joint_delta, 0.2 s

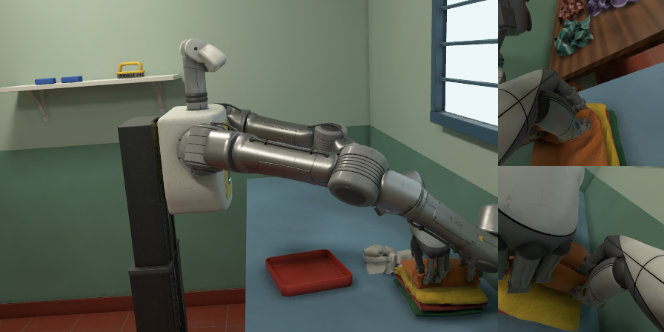R joints 75 51 -115 51 1 55 73, 732 -273 902, 0 17 -98, 25 95 17, 5, tips 16 37 135, 26 57 136, 7 58 136, -12 55 132. L joints 85 0 -88 64 76 -47 15, 623 -272 903, 1 15 -99, -34 93 14, 6, tips 17 -40 134, 25 -63 136, 6 -63 135, -12 -61 132. Torso joints 764. Base. Camera 197 -1420 1482, 0 98 -22, 100 -1 -7

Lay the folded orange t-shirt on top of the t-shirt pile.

R502503500502499501501535t497481500i501525500m500526499r500529500 L502499501500500498502535t496523500i500478500m500480500r500480500
